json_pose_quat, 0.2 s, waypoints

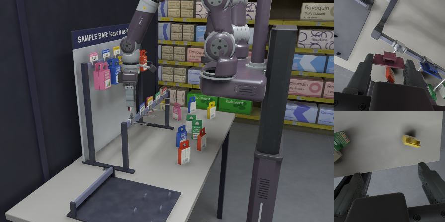R 217 -377 1079, 0 0 -100, -1 -100 0, 94. L 393 238 1103, 2 1 -100, 34 -94 0, 53. Base. Camera -136 1253 1480, 32 -88 -35, -94 -35 1
{"right": {"position": [0.217, -0.377, 1.079], "rotation": [0.000, 1.000, -0.004, 0.000], "gripper": 0.094}, "left": {"position": [0.393, 0.238, 1.103], "rotation": [0.002, -0.985, -0.174, -0.010], "gripper": 0.053}, "base": [0.000, 0.000, 0.000]}

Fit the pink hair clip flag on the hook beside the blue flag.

{"left": {"position": [0.396, 0.221, 1.096], "rotation": [0.001, -0.999, -0.040, -0.012], "gripper": 0.043}}
